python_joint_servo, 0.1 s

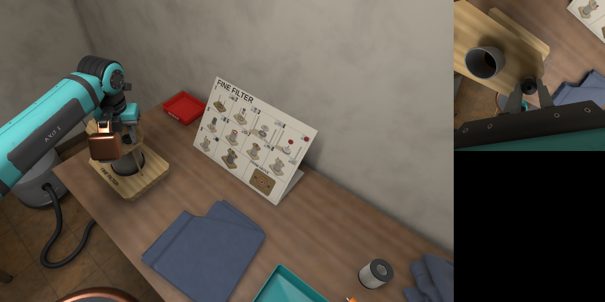R joints -11 -5 95 0 90 156, 597 108 1056, 0 0 -100, 58 -81 0, 29. Base. Camera 281 -432 1654, 56 33 -76, 52 -85 1
arm.servo_j([-0.197, -0.083, 1.653, 0.001, 1.566, 2.718])
arm.gripper.move(0.029)
base.move(0.000, 0.000, 0.000)

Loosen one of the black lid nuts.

arm.servo_j([-0.196, -0.083, 1.653, 0.001, 1.568, 2.140])
arm.gripper.move(0.000)
